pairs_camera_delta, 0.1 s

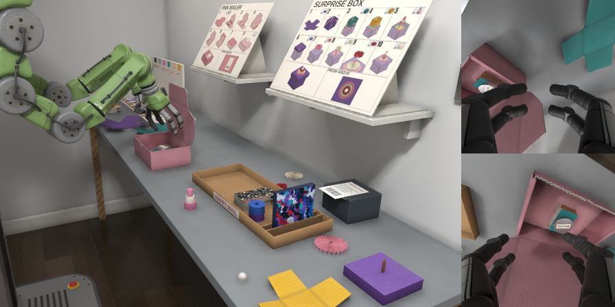R -231 -99 1455, 28 76 58, -77 -18 61, 87, tips 18 -55 147, 18 48 147, -18 50 147, -18 -49 147. L -327 -180 1685, 41 86 30, 21 -40 89, 31, tips 18 24 131, 18 -24 131, -18 -23 131, -18 24 131. Base. Camera 533, 1 -94 -33

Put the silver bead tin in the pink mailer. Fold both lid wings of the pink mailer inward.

R: position x=+27 y=+19 z=-54 rotation rx=-2.6 ry=-15.9 rz=-3.0 grip=-17 thumb thumb_x=+0 thumb_y=+8 thumb_z=+0 index index_x=+0 index_y=-12 index_z=-10 middle middle_x=+0 middle_y=-11 middle_z=-6 ring ring_x=+0 ring_y=+12 ring_z=-9 | L: position x=+13 y=+0 z=+14 rotation rx=-1.7 ry=+13.4 rz=+8.6 grip=+1 thumb thumb_x=+0 thumb_y=+0 thumb_z=+0 index index_x=+0 index_y=-1 index_z=+0 middle middle_x=+0 middle_y=+0 middle_z=+0 ring ring_x=+0 ring_y=+0 ring_z=+1 | base forward=+0 left=+0 turn_left=+0.0
